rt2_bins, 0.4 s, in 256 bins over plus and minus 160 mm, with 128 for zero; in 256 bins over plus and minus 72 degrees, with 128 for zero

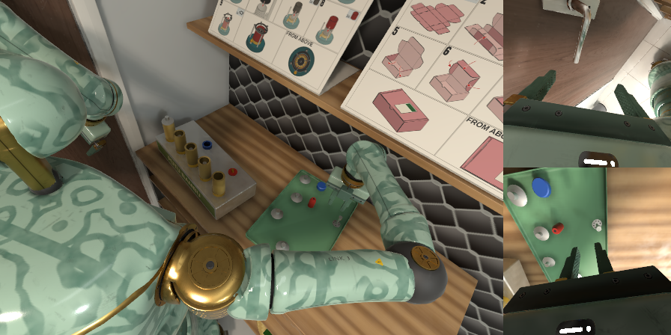R 467 -467 121, -1 0 -100, -24 -97 0, 28. L 309 251 283, 2 67 -74, -25 -72 -65, 110. Base. Camera -32 -308 772, 63 15 -76, 32 -94 8

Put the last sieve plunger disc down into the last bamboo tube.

0 132 106 111 128 128 128 189 128 128 128 128 128 128 0 128 128 128
